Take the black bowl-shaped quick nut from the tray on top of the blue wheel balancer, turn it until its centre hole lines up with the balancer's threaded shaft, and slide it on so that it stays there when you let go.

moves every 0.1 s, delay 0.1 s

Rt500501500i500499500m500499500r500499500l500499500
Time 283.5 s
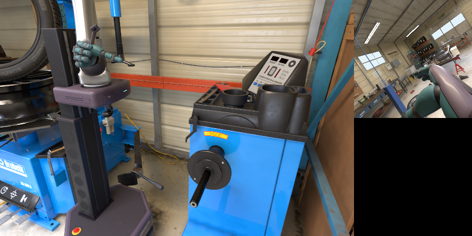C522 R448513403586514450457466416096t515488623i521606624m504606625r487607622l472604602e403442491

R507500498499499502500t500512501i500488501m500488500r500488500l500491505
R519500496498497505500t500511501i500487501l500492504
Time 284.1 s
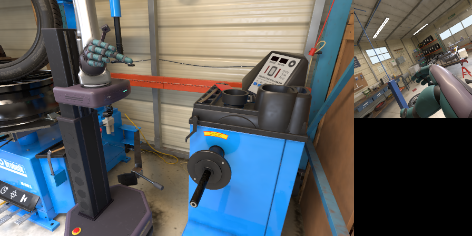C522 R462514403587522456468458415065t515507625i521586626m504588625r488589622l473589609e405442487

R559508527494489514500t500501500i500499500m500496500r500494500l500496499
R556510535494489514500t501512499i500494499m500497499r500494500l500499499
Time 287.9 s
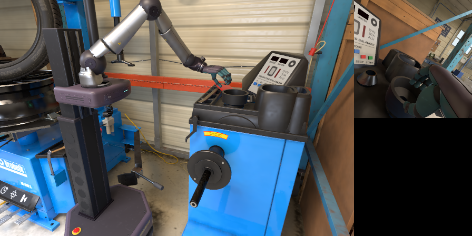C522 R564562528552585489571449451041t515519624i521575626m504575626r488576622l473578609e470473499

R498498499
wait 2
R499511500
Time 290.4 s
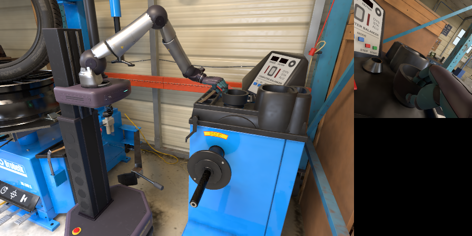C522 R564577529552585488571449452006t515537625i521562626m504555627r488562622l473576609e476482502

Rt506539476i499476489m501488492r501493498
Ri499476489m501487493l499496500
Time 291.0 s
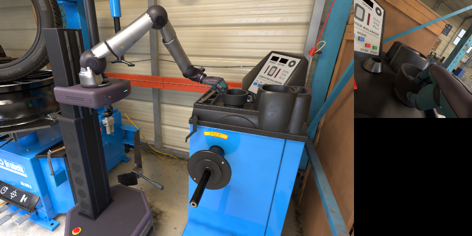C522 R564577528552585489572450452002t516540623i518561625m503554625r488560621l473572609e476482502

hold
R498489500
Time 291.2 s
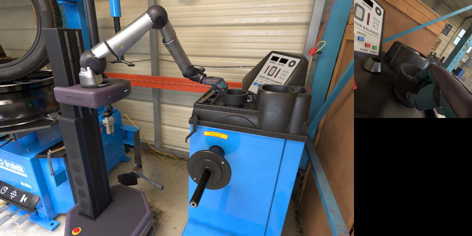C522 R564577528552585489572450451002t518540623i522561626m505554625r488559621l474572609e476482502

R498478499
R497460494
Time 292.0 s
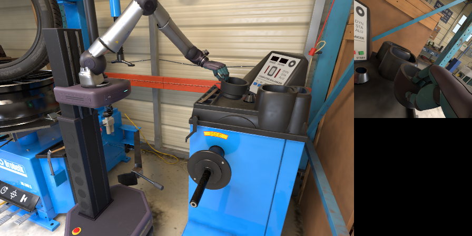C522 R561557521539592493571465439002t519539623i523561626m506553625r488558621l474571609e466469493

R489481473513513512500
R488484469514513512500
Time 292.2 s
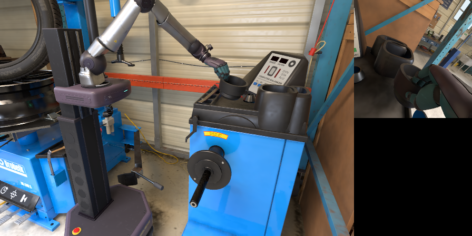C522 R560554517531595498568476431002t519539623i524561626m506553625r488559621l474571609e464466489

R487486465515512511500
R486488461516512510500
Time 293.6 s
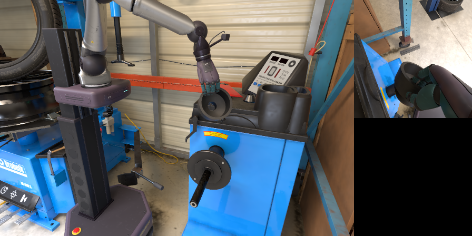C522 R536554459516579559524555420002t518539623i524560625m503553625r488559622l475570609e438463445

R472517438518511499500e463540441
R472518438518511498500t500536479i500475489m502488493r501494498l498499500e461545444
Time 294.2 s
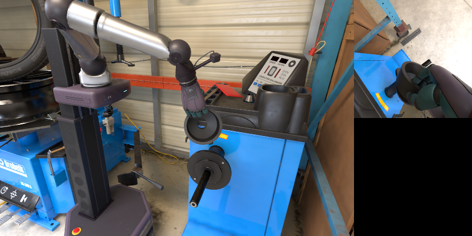C522 R522565425534553578513579440002t516540623i521561626m503553625r488558621l473569609e414489414

R473529444518511493500e462565471
R474532446518511492500e463572476
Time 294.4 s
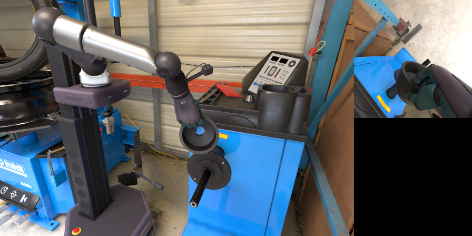C522 R518569415541543580513584448002t516540623i521560626m503553625r488558621l474568609e407500408

R475535448517511491500e466572483
R476538451517511490500e470578489
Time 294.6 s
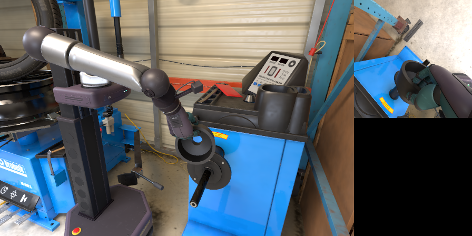C522 R515574408546535581514588454002t516540624i521560626m503553625r488558621l474567609e404506406

R478541455517511489500
R480545460516510488500
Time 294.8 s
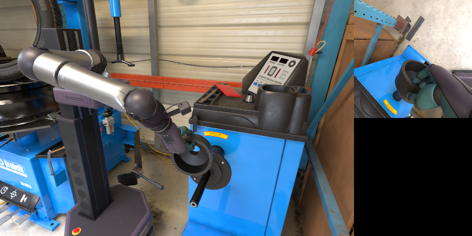C522 R510582397555521581517592465002t516539624i521560625m503553625r488557621l474567609e396526403

R483546466514509488500e490572506
R487542476509507492500e495560508
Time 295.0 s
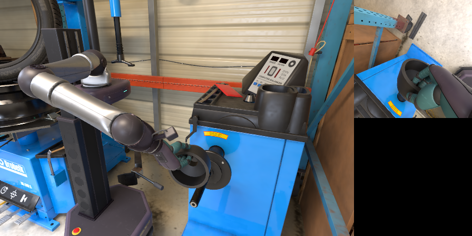C522 R507590390561509579522593472002t516539624i521559625m503553625r488557621l474567609e394538404

R491534484e502543507
R495520493e505522503
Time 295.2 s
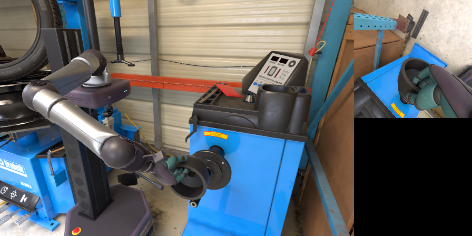C522 R506595387563505577524594474002t516539624i522559625m503552624r488557621l474567609e394544405

R498509498e503510502
R499501501500500499500e502503500
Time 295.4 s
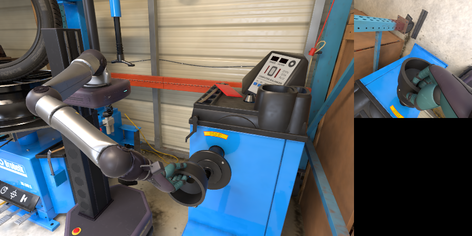C522 R505599385564504577524594475002t516539624i522559625m503552624r488557621l474567609e394549406

hold
hold
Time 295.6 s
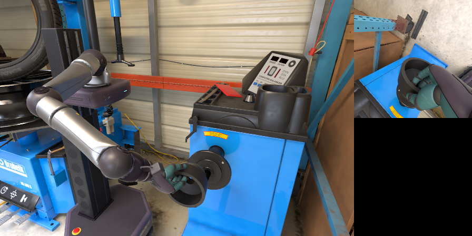C522 R505599385564504577525593475002t516539624i522559625m503552624r488557621l474567609e394550406

R500499501t499538478i498478490r500496499l499499500
R500502501e501503500
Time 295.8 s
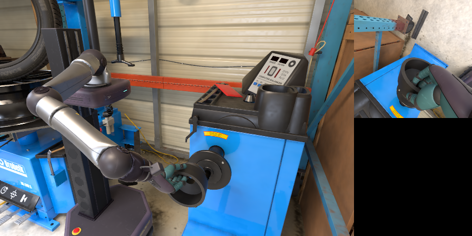C522 R505599385564504577525593475002t516539624i522559625m503552624r488557621l474567609e394549406

R500507501e501509500
R499515501e501517500
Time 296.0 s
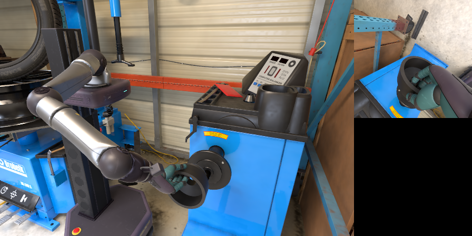C522 R505601385564504577525593474002t516538624i524557625m503552624r488557621l474567609e395551406

R499522502t500540477m502490495r500495498e501523500
R499527502e502527500
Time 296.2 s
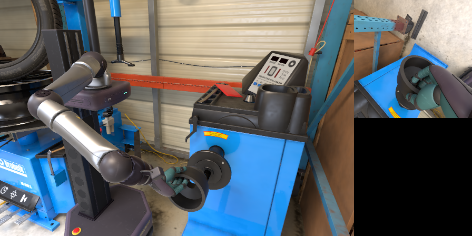C522 R505605385564504577525594475002t516538624i524557625m503552624r488557621l474567609e395554406

R500526501e502527500
R500525501e501527500
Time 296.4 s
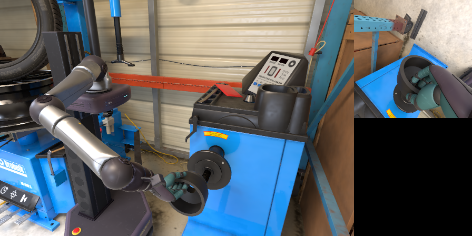C522 R505609385564504577525594475002t516538624i525558625m504552624r488557621l474567609e395557406

R499524501e501527500
R499522501m501491495e500525500
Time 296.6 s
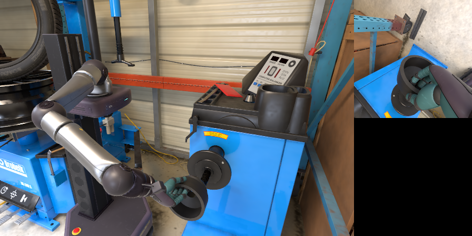C522 R505613385564504577525594475002t516538624i525557625m504552624r488557621l474567609e395561406

R499522501e500525500
R500523501e500525500
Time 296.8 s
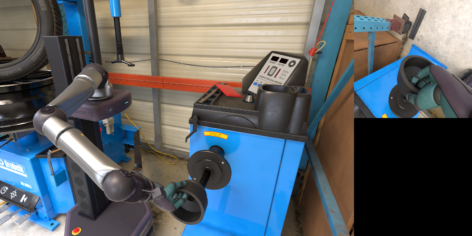C522 R505618385564504577525594475002t516538624i525558625m504552624r488557621l474567609e395566406

R500525501t500540476i495479490m500492496l499499500e501527500
R500525501e501528500
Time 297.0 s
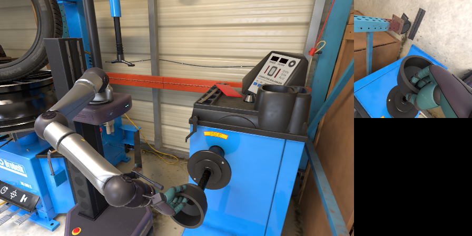C522 R505622385564504577525594475002t516538624i525558625m505552624r488557621l474567609e395570406

R499525501e500528500
R499525502e500528500
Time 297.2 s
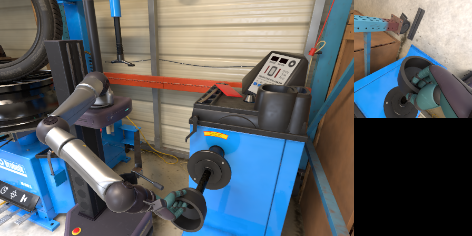C522 R505627385564504577525594475002t516538624i523558625m504552624r488557621l474566609e395575406

R499524501e500527500
R499521501e500525500
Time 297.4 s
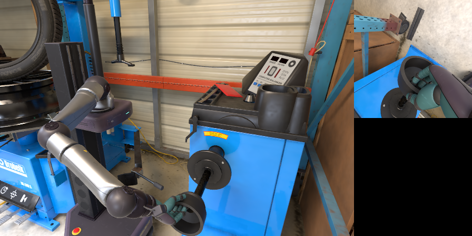C522 R505633385564504577525594475002t516538624i522558625m504552624r488557621l474566609e395582406

R500516501e499521499
R500508501e500514499
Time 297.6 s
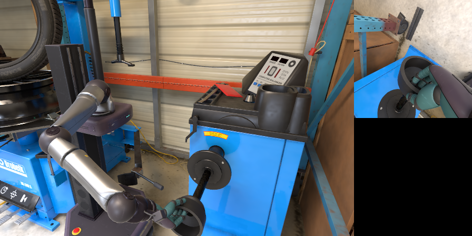C522 R505636385564504577525594475002t516538624i522558625m504552624r488557621l474566609e395584406

hold
R499499501
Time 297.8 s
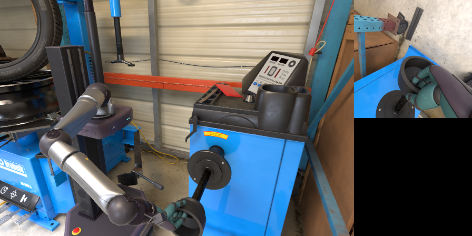C522 R505637385564504577525594475002t516538624i522558625m504552624r488557621l474566609e394587406

hold
hold
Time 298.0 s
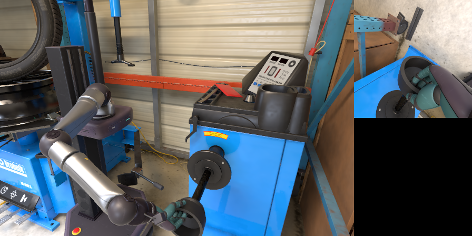C522 R505637385564504577525593475002t516538624i522558625m504552624r488557621l474566609e394588406

hold
hold
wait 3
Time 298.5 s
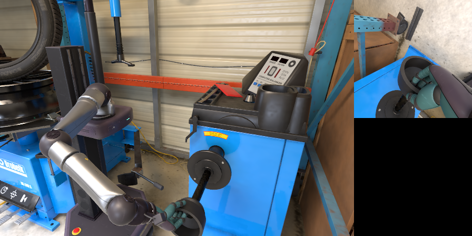C522 R505637385564504577525594475002t516538624i522558625m504552624r488557621l474566609e394588406

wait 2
R500498503
R501499505
R501499507
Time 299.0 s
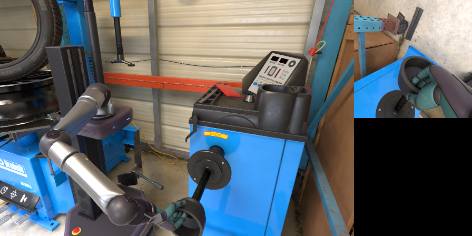C522 R505637385564504577525593475002t516538624i522558625m504552624r488557621l474566609e394588406

R502499508
R502499508
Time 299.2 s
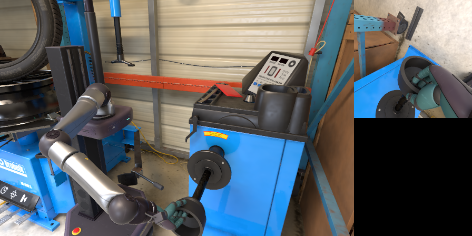C522 R506638387564504577525593475002t516538624i522558625m504552624r488557621l474566609e394588406

R502499508
R501499508t501540476r501494498l500499500
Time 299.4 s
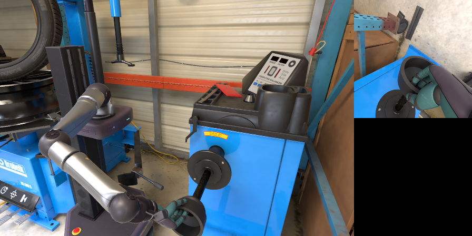C522 R506638388564504577525594475002t516538624i522558625m504552624r488557621l474566609e393588406

R502499508
R502499507
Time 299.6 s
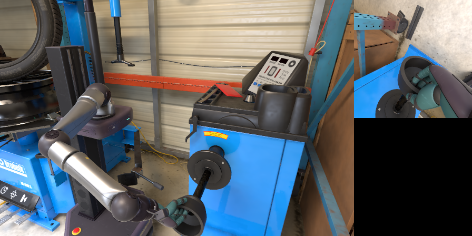C522 R506638389564504577525593474002t516538624i522558625m504552624r488557621l474566609e393588406

R502498507
R502498508
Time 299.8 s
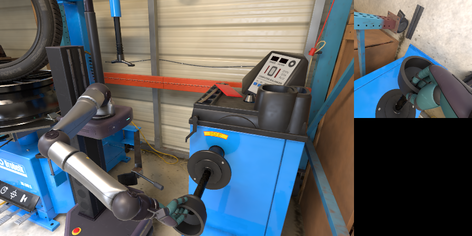C522 R507638390564504577525594475002t516538624i522558625m504552624r488557621l474566609e393588406

R502498508
R502498507
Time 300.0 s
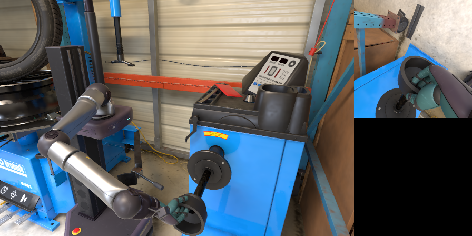C522 R507638391564504577525594475002t516538624i522558625m504552624r488556621l474566609e393588406

R502498507
R502498508
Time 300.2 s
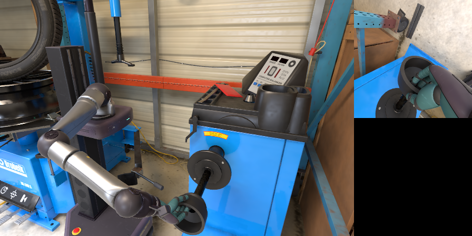C522 R508638392564504577525593475002t516538624i522558625m504552624r488556621l474566609e392588406

R502498508
R502498508
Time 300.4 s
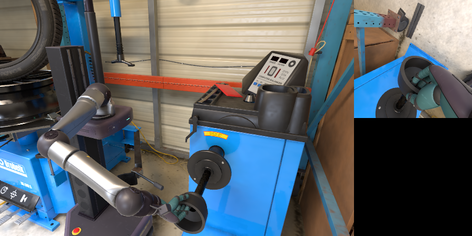C522 R508638394564504577525594475002t516538624i522558625m504552624r488556621l474566609e392588406

R502498507
R502498506
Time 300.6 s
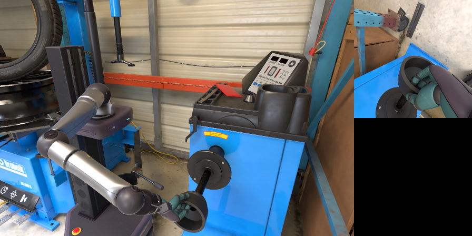C522 R509638395564504577525594475002t516538624i522558625m504552624r488556621l474566609e392588406

hold
Ri497479491m501493497l499499500
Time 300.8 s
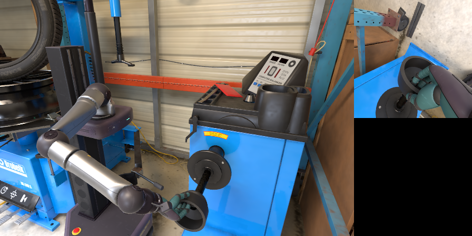C522 R509638396564504577525594475002t516538624i522558625m504552624r488556621l474566609e392588406

hold
hold
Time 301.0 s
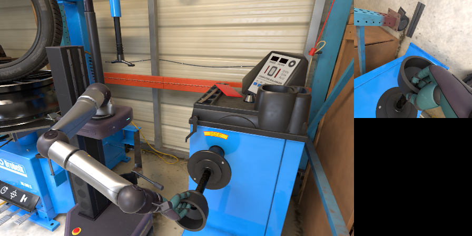C522 R509638396564504577525594475002t516538624i525558625m504552625r488557621l475566609e392588406

Rt501540476i493477489m500494498r500494497
R500498502
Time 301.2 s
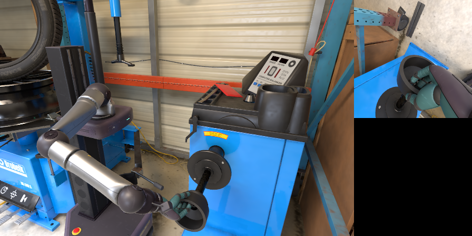C522 R509638396563504577524594475002t517537624i526557625m505552625r488556621l475566609e392588406

R502498507t501541475
R505499514i497479491m500493497r500495498l499499500
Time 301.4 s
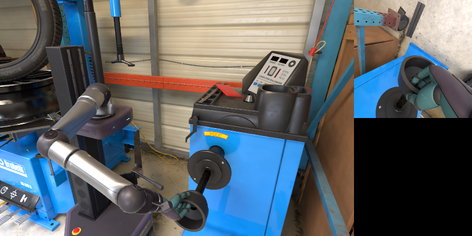C522 R509638396564504577525594475002t516538624i522558625m504552625r488556621l474565609e392588406

R508498522501500499500
R510498528t502539476i500480491m501491495r501495498l499499500
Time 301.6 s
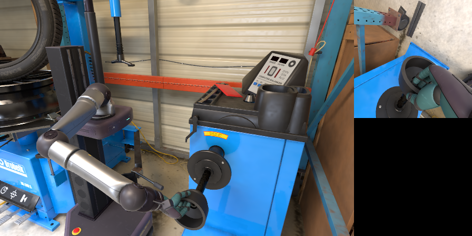C522 R511638399564504577525593475001t516540623i516558625m504554625r488556621l473565609e392588406

R511498532t501538477i504483493m501489494r501494497l499499500e501496499
R512498533i502480492e503494498
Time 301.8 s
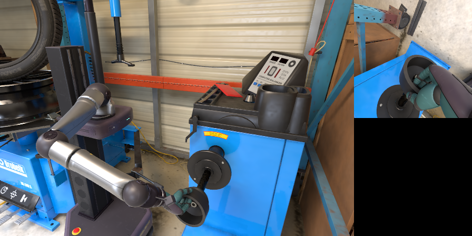C522 R512638403564503577525594475001t518540623i522559625m505553625r488557621l473564609e391588406

R512498532i497477489m500491496r500494497l500498500e504495498
R512498532e504498499
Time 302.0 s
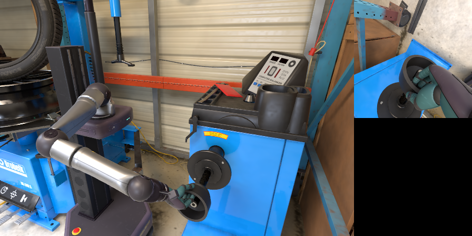C522 R514638409564503577525594475001t518540623i522560625m504553625r488557621l473564609e392587406

R512498532
R512498530
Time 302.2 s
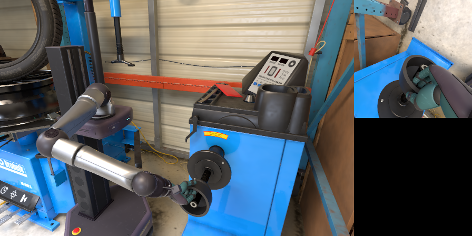C522 R517638416564503577525594475001t518540623i521559625m505553625r488557620l473563609e393586406

R510498526t498537477i499478490m500490495r501495498l500498500
R507498521
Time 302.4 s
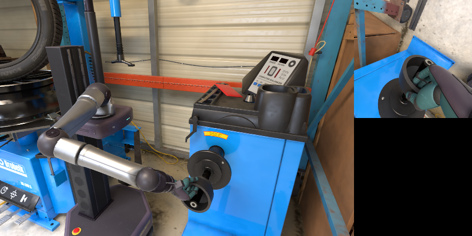C522 R519638419564503577525594475001t518540623i521559625m505553625r488557620l473563609e393586406

R504498513
Rt499537478i503480492m501489494l500499500
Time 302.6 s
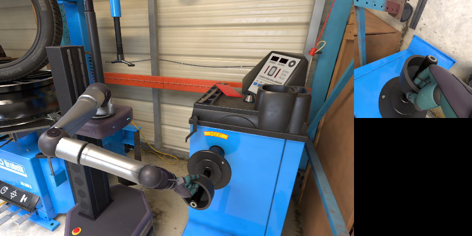C522 R520638423564503577525593475001t516540623i517559625m503554625r488557621l473561609e394586405

hold
hold
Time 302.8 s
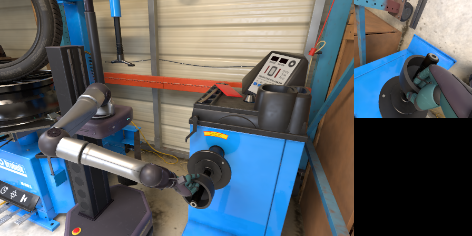C522 R520638423564503577525593475001t517540623i520560625m503554625r489557621l473561609e394586405

Ri498477490r500496498l499498500
hold
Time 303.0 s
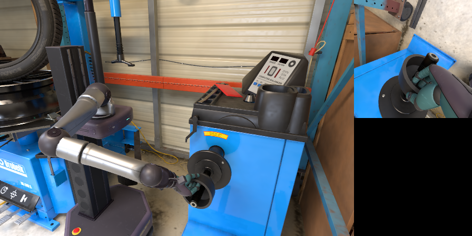C522 R520638424564503577525594475002t517540624i522560625m503553625r489557621l474561609e394586405

hold
R500498501t498537478l500497499
